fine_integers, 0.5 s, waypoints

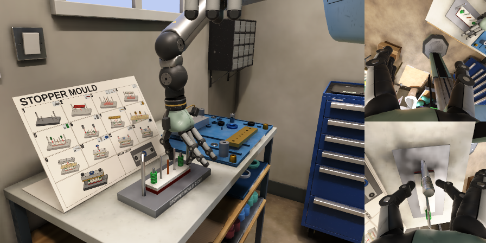R 473 -90 69, -8 1 -100, -89 45 8, 43, tips 0 -31 145, 23 100 131, 0 30 147, -23 101 130. L 373 241 446, 0 0 -100, 0 -100 0, 126, tips 0 76 145, 23 -74 147, 0 -74 147, -23 -74 147. Base. Camera 355 640 418, 15 -94 -31, -99 -15 1
47293,-8982,6935,16132,-26135,-761,4311,0,-3107,14516,2303,10046,13114,0,2974,14671,-2303,10129,13038,37251,24137,44589,31408,13,-31,12610,0,7573,14486,2303,-7404,14655,0,-7404,14655,-2303,-7404,14655,0,0,0

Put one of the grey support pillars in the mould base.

45996,-10540,14440,16132,-26134,-761,4337,0,-3156,14524,2303,10271,12897,0,2988,14689,-2303,10375,12841,37250,24145,44590,31421,13,-28,12610,0,7573,14486,2303,-7404,14655,0,-7404,14655,-2303,-7404,14655,9,15,5
